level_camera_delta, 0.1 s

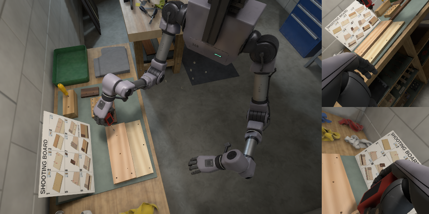R -258 860 410, 0 100 0, -59 0 -81, 36, tips 15 22 124, 23 73 125, 5 72 125, -13 71 121, -32 67 110. L 231 948 199, 0 100 0, 100 0 -9, 88, tips 15 5 124, 25 -98 126, 5 -98 125, -15 -99 122, -38 -94 107. Base. Camera 1109, 2 87 49, 100 -2 0

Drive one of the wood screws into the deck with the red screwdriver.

R511503481500492501485t503534488i498479494m500487496r500495499l500500500 L500500500500500500501t501499500i500501500m500500500r500500500l499497499 B500500500
